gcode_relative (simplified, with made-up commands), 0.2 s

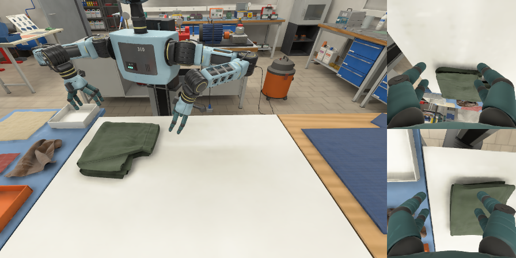R 350 -148 167, -9 15 -98, -36 92 18, 92, tips 18 -54 131, 19 54 131, -19 54 131, -19 -54 131. L 288 267 116, 0 -43 -91, 95 29 -13, 92, tips 18 54 131, 19 -54 131, -19 -54 131, -19 54 131. Base. Camera 849 556 571, -73 -27 -62, -34 94 -1

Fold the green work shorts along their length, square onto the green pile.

M2
